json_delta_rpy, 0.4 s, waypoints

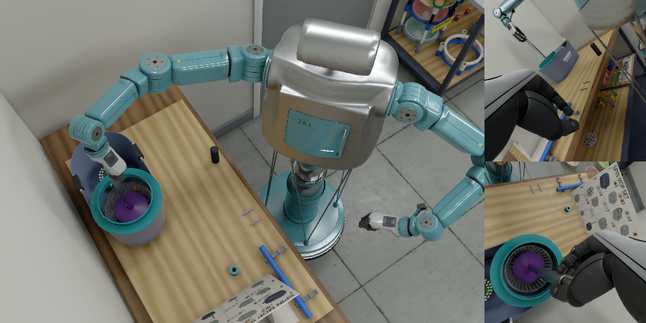R 458 -559 453, -7 -46 -89, 27 85 -46, 19, tips 15 29 123, 21 62 125, 4 64 125. L 300 242 208, 2 -34 -94, -7 94 -34, 2, tips 15 -34 124, 16 -59 125, 6 -44 74. Base. Camera 956 49 1775, -43 -16 -89, -31 95 -2

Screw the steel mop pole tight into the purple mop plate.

{"right": {"position": {"x": 2.2, "y": -3.5, "z": -3.0}, "rotation": {"roll": -0.5, "pitch": -0.2, "yaw": -51.8}, "grip": 0.04, "thumb": {"thumb_x": 1.2, "thumb_y": 20.4, "thumb_z": -6.8}, "index": {"index_x": -0.9, "index_y": -13.0, "index_z": -4.9}, "middle": {"middle_x": 0.9, "middle_y": -7.3, "middle_z": -2.8}}, "left": {"position": {"x": 0.1, "y": -0.4, "z": 0.0}, "thumb": {"thumb_x": 0.3, "thumb_y": -0.4, "thumb_z": -0.1}, "index": {"index_x": -0.2, "index_y": -0.4, "index_z": 0.0}, "middle": {"middle_x": 0.0, "middle_y": 0.1, "middle_z": -0.4}}}
